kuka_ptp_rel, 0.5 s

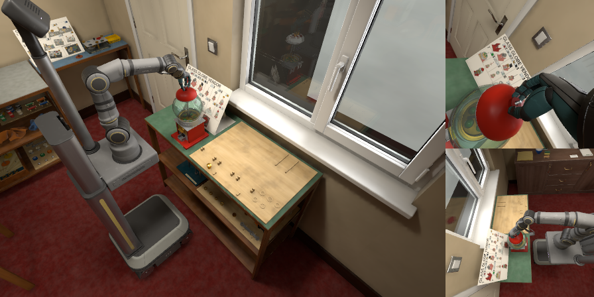R joints 28 -9 18 109 26 48 -41, 461 1 1156, 0 -2 -100, 94 33 0, 16, tips 12 22 104, 20 50 105, 5 52 105. Torso joints 586. Base. Camera -182 -959 1920, 47 49 -74, 73 -69 0

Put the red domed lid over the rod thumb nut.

GRIP(22.2)
SET_thumb({thumb_x -0.8, thumb_y -21.3, thumb_z 5.6})
SET_index({index_x 1.7, index_y 9.4, index_z 2.6})
SET_middle({middle_x -0.4, middle_y 14.5, middle_z 6.1})
